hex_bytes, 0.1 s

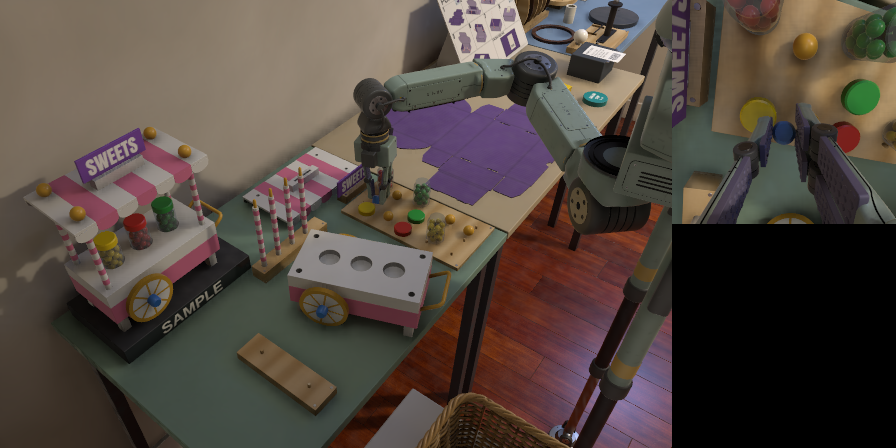R 73 864 1096, 6 100 -4, 90 -7 -43, 21. Base. Camera 936, -2 66 75, 100 3 0

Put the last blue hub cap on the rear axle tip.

74881B8217F36A87B3FFC800800800
